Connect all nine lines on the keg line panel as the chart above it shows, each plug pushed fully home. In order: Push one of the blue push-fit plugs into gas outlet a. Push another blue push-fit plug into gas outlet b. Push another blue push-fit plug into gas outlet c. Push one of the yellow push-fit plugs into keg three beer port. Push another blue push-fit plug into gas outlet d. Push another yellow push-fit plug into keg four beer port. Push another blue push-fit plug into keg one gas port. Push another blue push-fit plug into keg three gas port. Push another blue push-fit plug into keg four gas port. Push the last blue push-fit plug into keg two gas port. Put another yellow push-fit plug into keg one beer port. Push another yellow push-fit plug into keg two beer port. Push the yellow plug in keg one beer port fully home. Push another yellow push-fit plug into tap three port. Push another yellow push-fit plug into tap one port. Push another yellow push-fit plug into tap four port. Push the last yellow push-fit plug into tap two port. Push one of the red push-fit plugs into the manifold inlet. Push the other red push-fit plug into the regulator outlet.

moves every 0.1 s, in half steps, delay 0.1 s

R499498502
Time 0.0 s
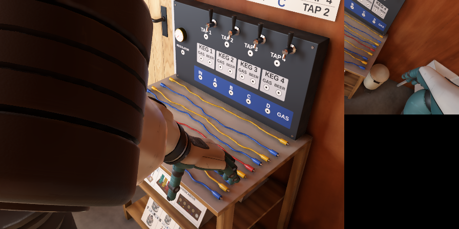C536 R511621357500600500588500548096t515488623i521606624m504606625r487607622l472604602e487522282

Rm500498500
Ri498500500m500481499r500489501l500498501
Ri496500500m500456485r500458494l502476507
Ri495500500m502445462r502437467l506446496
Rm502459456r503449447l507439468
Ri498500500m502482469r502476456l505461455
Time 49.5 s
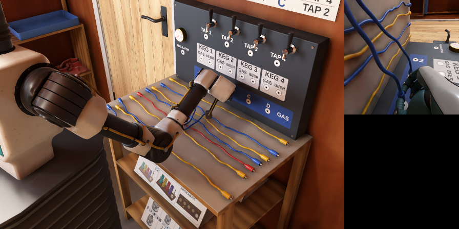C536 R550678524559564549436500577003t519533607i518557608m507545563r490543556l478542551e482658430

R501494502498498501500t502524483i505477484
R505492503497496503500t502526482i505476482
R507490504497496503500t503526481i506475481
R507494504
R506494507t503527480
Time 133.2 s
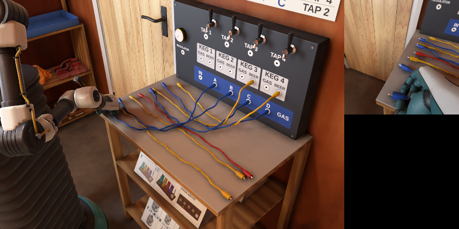C536 R425694527470589535576499565003t517532607i518558609m507543574r490540566l479539559e394639419

Rt501509496i502490495m500500497r500500497l500500497
Rt501510496i502490495m500500497r500500497l501500497
Rt501510495m500500497r500500497
Ri502490495m500500497r500500497l501501498
R499488502t502515492i503486492m500500497l500500498
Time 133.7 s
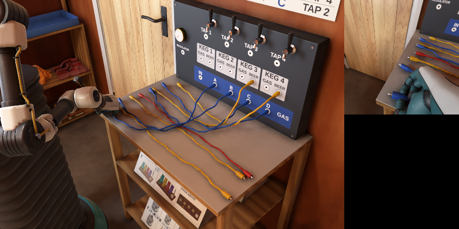C536 R425694527470589535576499565002t517533607i519557608m507543570r490540563l479539556e394639419

R499470502t502517490i503484489m500500497r500500497l500500498
R508450506500504500500t502518490i503483489m500500497l500500498
R526438511501514502500m500500497r500501497l500501498
R550436520501526502500m500500497l500501498
R571442529502538499500
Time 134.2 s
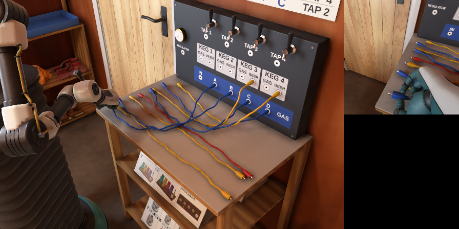C536 R428684528472588537580500560001t518534607i519557608m507543565r490541558l479540553e402637418

R584450535502544499500i503483489m500501499r499501498l500501499
R588454536501548498500
R588452536501548498500
R588452534503550497500m500501499r500502499l500501499
R583456532503550497500
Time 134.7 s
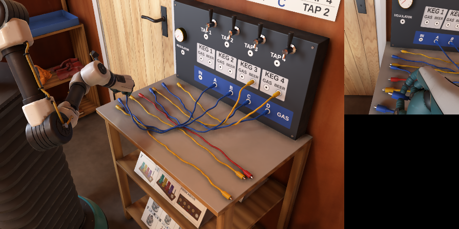C536 R448674535486588546595499531002t518534607i518556608m507544563r490542556l478541551e413639427

R577460527501550498500
R570464523501548498500
R564466518501548498500
R558470514501550498500
R553472509501550498500
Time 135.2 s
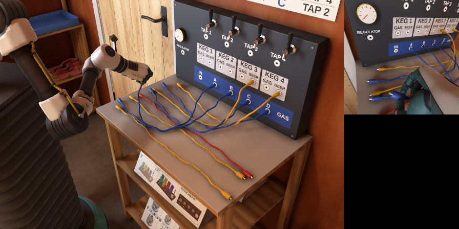C536 R469664542509586549599497486002t518534607i518556608m507545563r490543556l478542551e419645449

R548474508501548498500
R546476507499548498500
R550476506499548498500
R557476508499550498500
R572476512501546496500
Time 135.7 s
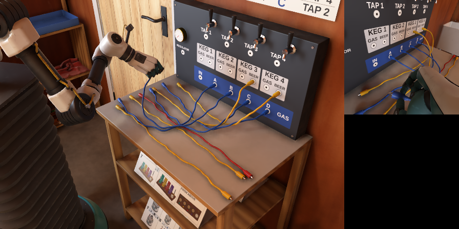C536 R483658543530586542585496447002t518534607i518556608m507545563r490543556l478542551e420646468

R593476516501544496500
R611480521499534496500
R616484526499524498500
R604492527500512500500
R586500528500506500500
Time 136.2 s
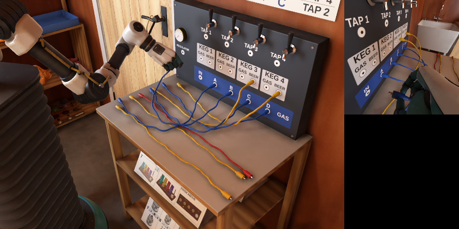C536 R505655548542585531566495425002t518534607i518556608m507545563r490543556l478542551e429638485

R563506529
R547510530
R528510523
R512504513
hold
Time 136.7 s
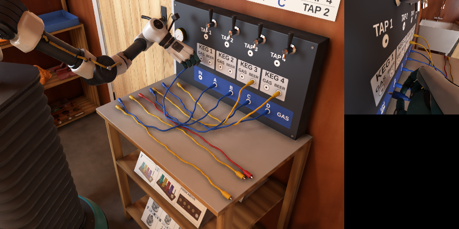C536 R521657555543585530564495423002t518534607i518556608m507545563r490543556l478542551e434629498

hold
hold
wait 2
R497496497
hold
hold
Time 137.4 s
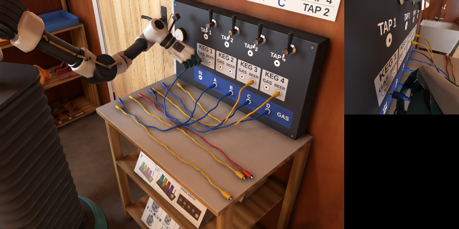C536 R522657555543585530564495424002t518534607i518556608m507545563r490543556l478542551e434629498

hold
R501494502501508498500t502521487i504481487
R504494505501512498500t503525483i505477483
R505494509502510499500t503526482i505476482
R506494507i506476481
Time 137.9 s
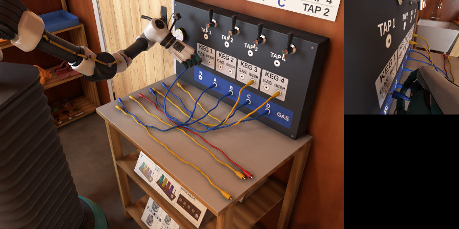C536 R523657556545585529560495420002t518534607i519556608m507545563r490543556l478542551e434627501

R506494505500502500500
R506494505501500498500
R504492507507500489500
R505486511511498482500
R503486510510498484500
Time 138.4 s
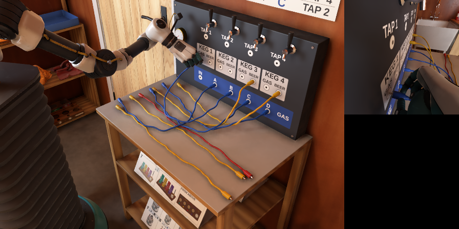C536 R524657557548582530559495420001t516535607i518557608m507545563r490543556l478542551e434626503

hold
hold
hold
hold
R500484513502502499500
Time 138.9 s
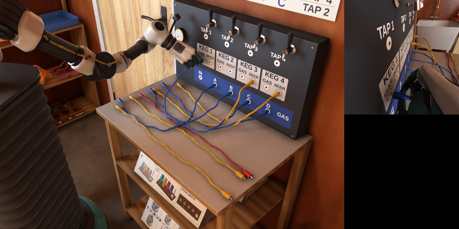C536 R525657557552579532559494420001t515535607i518557609m507545563r490543556l478542551e433628501

R496482516501506498500
R499482517493508492500
R500486515486506488500t506526482i506474480
R500486515483504484500
R502488514485502484500
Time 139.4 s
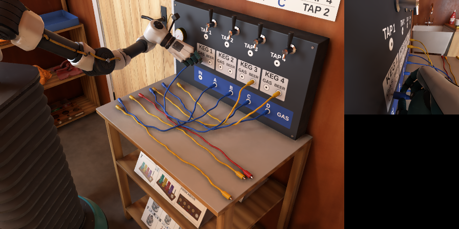C536 R525656558557579524554487417001t515536606i518558609m507545563r490543556l478542551e432626506

R502488514496502495500i507473479
R504488513510502505500
R506488513520502511500
R508490514521502513500
R509490516515502508500
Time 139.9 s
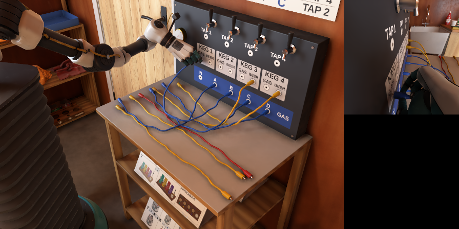C536 R525656559556579525551491414000t514536606i518558609m507545563r490543556l478542551e432623509

R510488518
R509490516
hold
hold
hold
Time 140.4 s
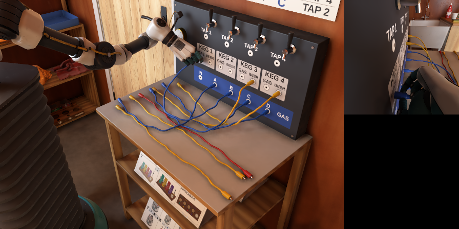C536 R526656560555579527550494414000t513537606i518559610m507545563r490543556l478542551e433622510

hold
hold
R499490504502494499500
R494492500502488499500
R491492498
R489492497
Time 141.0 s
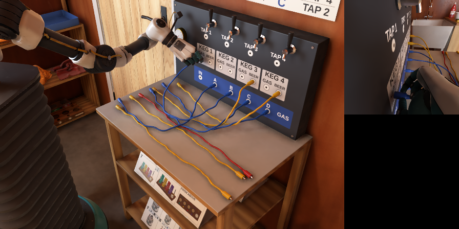C536 R526656559553579530554495416000t515536606i518558610m507545563r490543556l478542551e433625506

hold
R489490499499498498500
hold
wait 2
R494492502t505523484i506474480m500500501r500500501l501499501
R497492503t503511493i503487490m500499505r500498503
